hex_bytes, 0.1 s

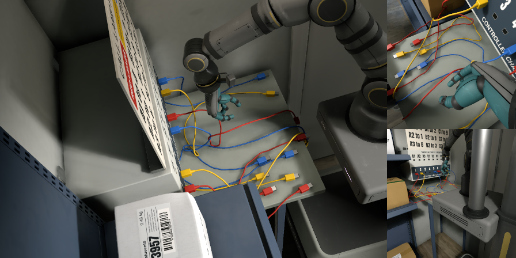R -40 898 613, 65 73 20, -57 65 -51, 14, tips 13 21 105, 13 58 105, 5 36 62. Base. Camera 1883, -14 84 53, 99 17 0

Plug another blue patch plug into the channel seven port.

87085E82C80E7BB68DD3E800800800800800800800800800800800800
